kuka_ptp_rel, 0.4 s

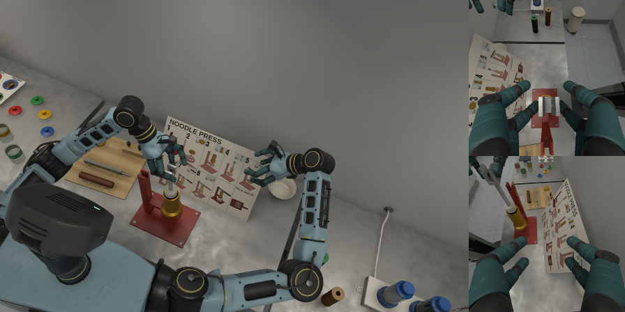R joints 66 71 -44 84 120 -91 30, 504 -333 380, 18 69 -71, 97 -26 0, 58, tips 19 -37 131, 19 37 131, -19 38 131, -19 -37 131. L joints 70 7 -46 93 86 -98 67, 413 -96 392, -15 -58 -80, -98 20 3, 48, tips 19 32 131, 19 -32 131, -19 -17 131, -19 22 133. Torso joints 789. Base. Camera -96 -274 1281, 57 1 -82, 21 -97 13

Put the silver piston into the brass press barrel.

R: GRIP(58.1)
L: PTP_REL {A1 -5.49, A2 2.23, A3 -2.47, A4 2.62, A5 -2.99, A6 3.27, A7 -2.45}
L: GRIP(48.2)
